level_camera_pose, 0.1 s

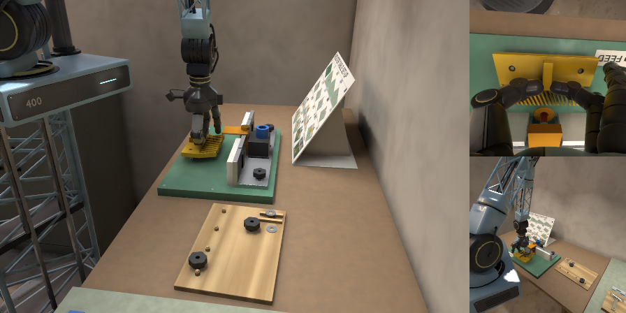R -102 454 1053, -1 100 4, 15 -4 99, 8, tips 0 -18 157, 30 98 175, 0 13 160, -30 95 176. Base. Camera 518, 0 44 90, 100 1 0
R474614513499600504515496599008t500500500i500500500m500500500r500500500 B500500500

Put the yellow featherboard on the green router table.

R474615513499600504515496599000t500510495m500482490r500501500
